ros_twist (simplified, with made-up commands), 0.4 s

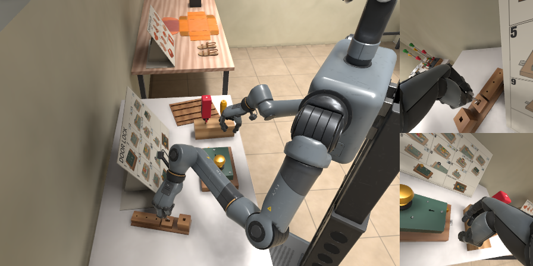R 424 -55 143, 1 1 -100, 98 18 1, 24, tips 17 26 124, 25 67 125, 6 67 125, -13 40 67. L 438 395 99, 0 0 -100, 4 -100 0, 0, tips 16 -38 124, 24 -53 126, 6 -53 123, -13 -41 58. Base. Camera 22 803 1005, 40 -61 -69, -84 -54 -1

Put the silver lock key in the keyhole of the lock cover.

right_twist: {linear: {x: 0.000, y: 0.000, z: 0.000}, angular: {x: 0.00, y: 0.00, z: 0.00}}
right_gripper: {position: 0.025}
right_thumb: {thumb_x: 0.000, thumb_y: 0.000, thumb_z: 0.000}
right_index: {index_x: 0.000, index_y: 0.000, index_z: 0.000}
right_middle: {middle_x: 0.000, middle_y: 0.000, middle_z: 0.000}
right_ring: {ring_x: 0.000, ring_y: 0.000, ring_z: 0.000}
left_twist: {linear: {x: 0.001, y: -0.047, z: 0.132}, angular: {x: 0.00, y: -0.01, z: -1.03}}
left_gripper: {position: 0.000}
left_thumb: {thumb_x: 0.000, thumb_y: 0.000, thumb_z: 0.000}
left_index: {index_x: 0.000, index_y: 0.000, index_z: 0.000}
left_middle: {middle_x: 0.000, middle_y: 0.000, middle_z: 0.000}
left_ring: {ring_x: 0.000, ring_y: -0.002, ring_z: -0.004}
cmd_vel: {linear: {x: 0.000, y: 0.000}, angular: {z: 0.000}}
